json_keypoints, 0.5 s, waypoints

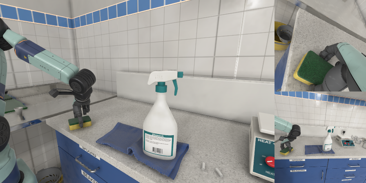R 35 317 912, 0 0 -100, -92 38 0, 58, tips 15 10 124, 24 83 126, 6 82 125, -10 40 66, -21 39 60. Camera 634 -13 1202, -59 77 -23, 80 61 -1
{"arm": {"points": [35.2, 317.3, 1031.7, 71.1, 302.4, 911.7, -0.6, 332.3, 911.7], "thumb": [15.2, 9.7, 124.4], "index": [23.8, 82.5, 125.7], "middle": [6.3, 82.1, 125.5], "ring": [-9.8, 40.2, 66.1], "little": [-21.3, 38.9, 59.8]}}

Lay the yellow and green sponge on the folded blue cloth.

{"arm": {"points": [35.2, 317.3, 1032.7, 61.7, 306.3, 912.7, 8.8, 328.3, 912.7], "thumb": [16.0, 23.1, 123.4], "index": [22.9, 74.3, 124.8], "middle": [6.4, 74.6, 123.7], "ring": [-9.8, 40.2, 63.6], "little": [-20.9, 38.9, 57.4]}}
